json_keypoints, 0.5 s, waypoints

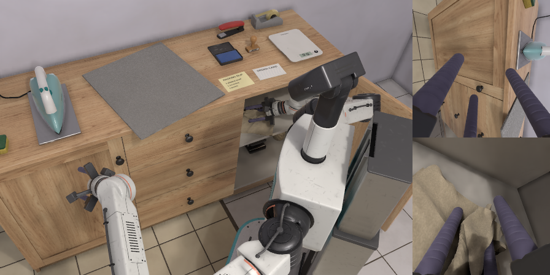R 368 -674 464, 88 11 -45, 45 9 89, 61. L 699 181 816, 72 -34 -61, 55 -26 79, 81. Camera 101 748 1855, 22 -63 -74, -94 -35 2
{"right": {"points": [261.5, -687.2, 518.9, 349.5, -677.8, 428.3, 385.6, -670.1, 500.4]}, "left": {"points": [613.5, 221.8, 889.0, 727.3, 168.2, 855.4, 671.5, 194.7, 775.6]}}

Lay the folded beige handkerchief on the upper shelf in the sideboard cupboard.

{"right": {"points": [261.0, -683.7, 516.8, 349.7, -680.1, 426.4, 385.4, -667.9, 498.3]}, "left": {"points": [613.5, 222.7, 887.1, 727.3, 168.3, 854.7, 672.3, 194.9, 774.3]}}
